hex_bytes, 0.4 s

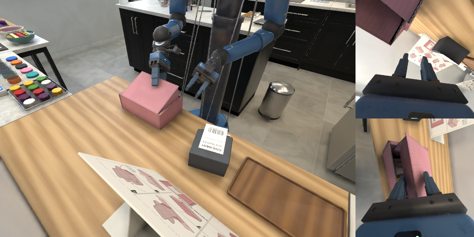R -74 380 621, -4 66 -75, -44 -69 -58, 46. L 66 355 545, -54 24 -81, 81 40 -43, 34. Base. Camera 1293, 1 68 74, 100 -2 0

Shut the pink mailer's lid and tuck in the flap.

87E71B6E07157F978B54274B80887978288F45EA24800800800
